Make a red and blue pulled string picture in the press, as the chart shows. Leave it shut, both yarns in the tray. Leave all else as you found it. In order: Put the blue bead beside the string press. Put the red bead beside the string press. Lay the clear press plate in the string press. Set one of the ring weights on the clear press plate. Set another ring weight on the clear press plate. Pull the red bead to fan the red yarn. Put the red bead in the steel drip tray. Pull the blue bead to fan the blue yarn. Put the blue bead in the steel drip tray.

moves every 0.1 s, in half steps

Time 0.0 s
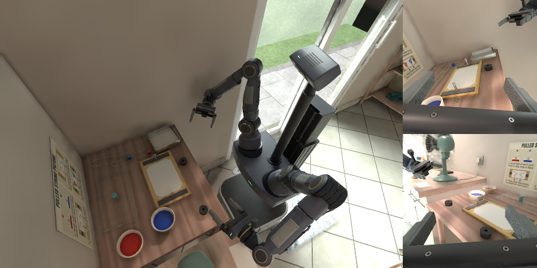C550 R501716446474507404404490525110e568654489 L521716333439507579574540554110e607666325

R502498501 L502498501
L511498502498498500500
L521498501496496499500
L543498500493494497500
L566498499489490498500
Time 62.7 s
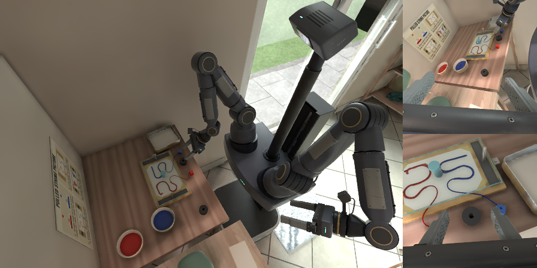C550 R479740414436576487479500598066e504624451 L570671311420544542560551562110e619610356

hold
hold
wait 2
R500500500
hold
hold
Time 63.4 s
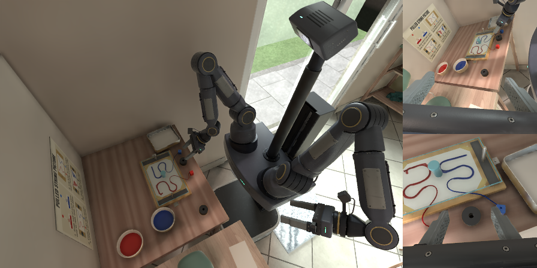C550 R479740414436576487479500598066e504624451 L570671311420544542560551562110e619610356

hold
R496510499
R489524498
R481546496
R475562498500498500500e432562473
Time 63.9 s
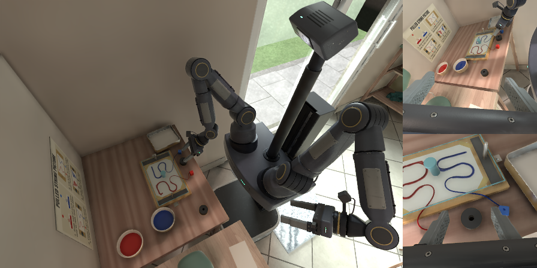C550 R477747413436576487479500598066e497629449 L570671311420544542560551562110e619610356

R481568496e432572473
R491564498
R500552500
R500534502
R502516501
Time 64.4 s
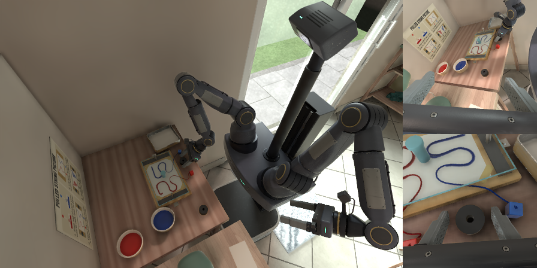C550 R474760413437576486479500598066e484645443 L570671311420544542560551562110e619610356

R502504501
hold
hold
R500498500500500500460
R500498500500500500460
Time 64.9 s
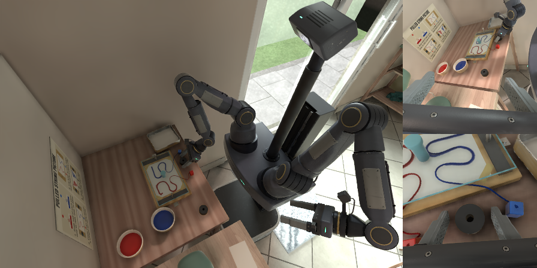C550 R474760413437576486479500598066e483646443 L570671311420544542560551562110e619610356

R500498500500500500460
hold
hold
R502500501500500500460
R502500501500500500490
R502500501500500500490
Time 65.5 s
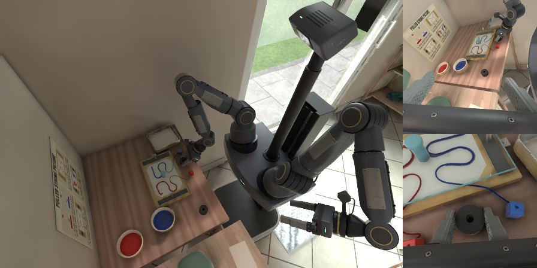C550 R474760413437576486479500598043e483646443 L570671311420544542560551562110e619610356

R502500501500500500490
hold
hold
hold
hold
R500486502
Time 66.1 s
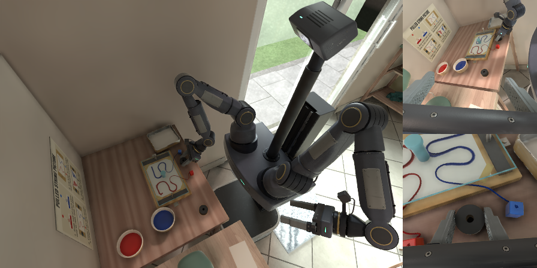C550 R474760413437576486479500598043e483646443 L570671311420544542560551562110e619610356

R500468500
R500438500
R498414500
R482402502500498500500
R460406503500496500500
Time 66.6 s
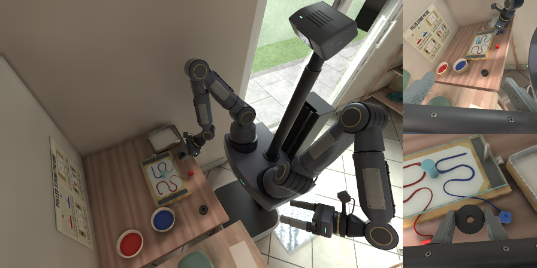C550 R473745413437576486478500598043e499628450 L570671311420544542560551562110e619610356

R426436507500492500500
R398472510500488500500
R383496511500486500500
R385502511498486500500
R394506511499486502500
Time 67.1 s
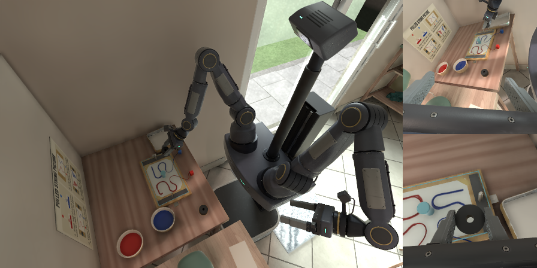C550 R448737414439577480469500595043e506623458 L570671311420544542560551562110e619610356

R408510509500488502500
R440516506
R474522502
R498516500
R502506501
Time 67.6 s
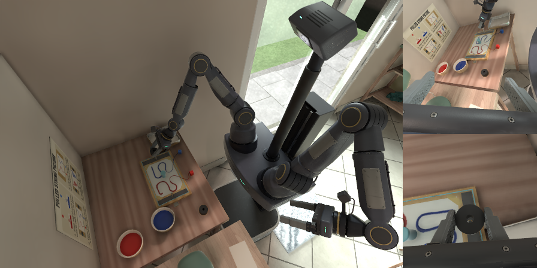C550 R435741416440576477464500593043e499630459 L570671311420544542560551562110e619610356

hold
hold
hold
hold
hold
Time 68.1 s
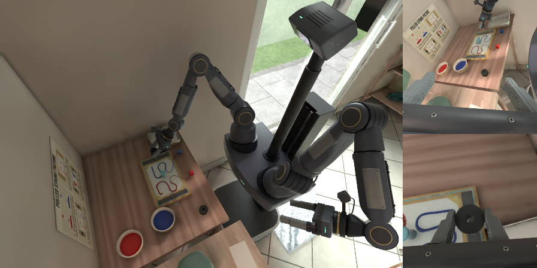C550 R435741416440576477464500593043e499630459 L570671311420544542560551562110e619610356

hold
R502496500
hold
hold
hold
R502504501
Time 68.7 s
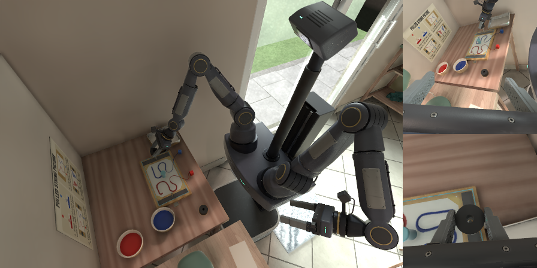C550 R435741416440576477464500593043e499630459 L570671311420544542560551562110e619610356

R504512501
R504522501
R502528501e476524504
R502538500e470532505
R500542500e469536507
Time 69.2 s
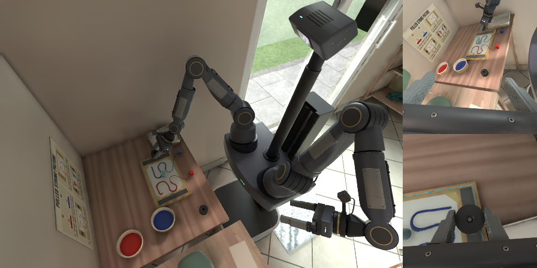C550 R435748416440576477464500593043e494635460 L570671311420544542560551562110e619609356

R502536501e475532506
R502524501500500500523e484520504
Re492510502
hold
hold
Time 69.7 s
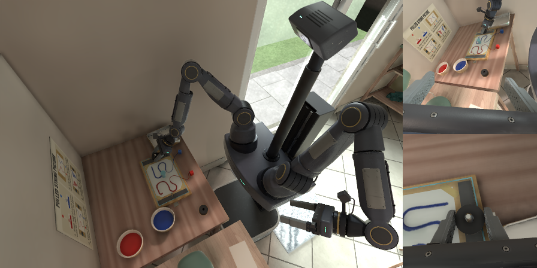C550 R435754416440576477464500593047e490640461 L570671311420544542560551562110e619609356

hold
hold
R502500501
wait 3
R502486500
R502470500
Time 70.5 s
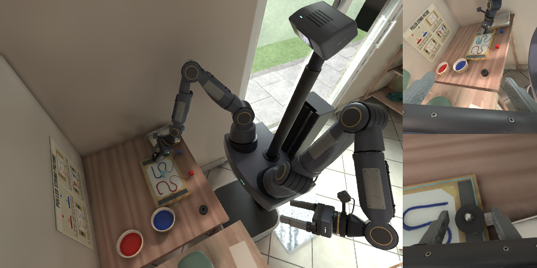C550 R435753416440576477464500593066e490639461 L570671311420544542560551562110e619610356

R504444499
R509424494
R525418476
R547426454498498500500e564438458
R567456435
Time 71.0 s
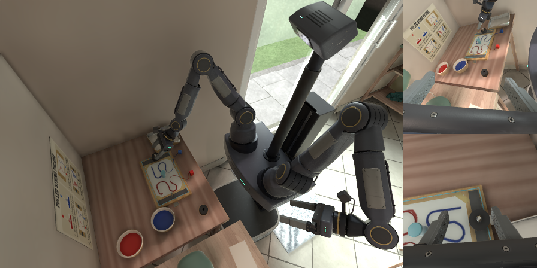C550 R440736411440576476463500593066e503625455 L570671311420544542560551562110e619610356

R577486426500498502500
R581504423500498502500
R582508419
R580506422
R580506422499498502500
